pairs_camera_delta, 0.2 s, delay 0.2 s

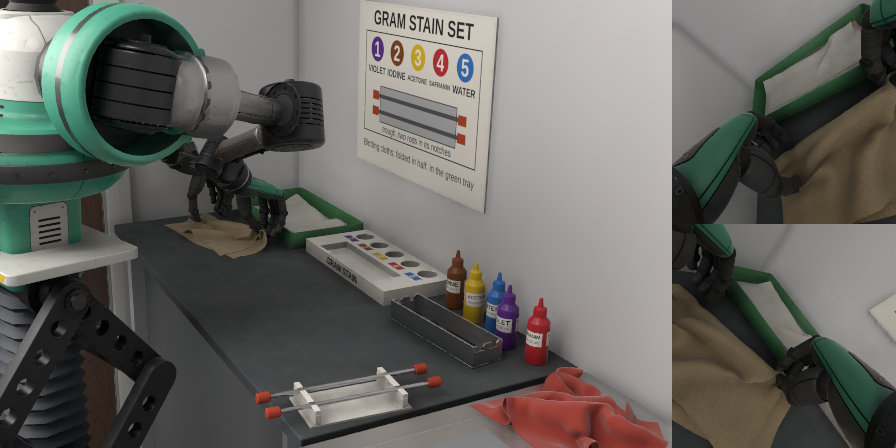R -149 15 1726, 10 92 39, 61 -36 71, 0, tips 18 49 120, 24 60 125, 4 53 124, -12 52 122, -27 54 109. L -266 -22 1853, 2 95 33, -76 22 -61, 52, tips 15 -13 124, 21 -79 125, 4 -79 126, -13 -79 122, -28 -82 109. Base. Camera 1422, 1 -95 -31

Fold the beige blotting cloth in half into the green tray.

R: position x=+0 y=+0 z=+0 thumb thumb_x=+1 thumb_y=+21 thumb_z=-12 index index_x=-4 index_y=-19 index_z=-8 middle middle_x=+0 middle_y=-5 middle_z=-3 ring ring_x=+0 ring_y=+0 ring_z=+0 little little_x=+0 little_y=+0 little_z=+0 | L: position x=-13 y=-12 z=-13 rotation rx=-0.9 ry=+0.2 rz=+0.9 grip=-16 thumb thumb_x=+1 thumb_y=-15 thumb_z=-2 index index_x=+0 index_y=+8 index_z=-1 middle middle_x=+0 middle_y=+5 middle_z=-1 ring ring_x=+0 ring_y=+6 ring_z=+0 little little_x=+0 little_y=+8 little_z=+0 | base forward=+0 left=+0 turn_left=+0.0
